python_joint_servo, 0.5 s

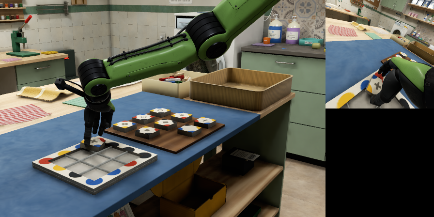R joints 21 40 48 -87 126, 372 -631 46, 11 -16 -98, -80 -60 1, 66, tips 15 6 125, 24 87 125, 7 87 125, -10 40 66. Torso joints 890. Base. Camera 873 186 411, -65 -70 -29, -73 68 0
arm.servo_j([0.361, 0.697, 0.832, -1.525, 2.195])
arm.gripper.move(0.066)
arm.move_thumb(0.015, 0.006, 0.125)
arm.move_index(0.024, 0.087, 0.125)
arm.move_middle(0.007, 0.087, 0.125)
arm.move_ring(-0.010, 0.040, 0.066)
torso.move(0.890)
base.move(0.000, 0.000, 0.000)

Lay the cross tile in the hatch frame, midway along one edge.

arm.servo_j([0.372, 0.685, 0.781, -1.471, 2.208])
arm.move_middle(0.007, 0.088, 0.125)
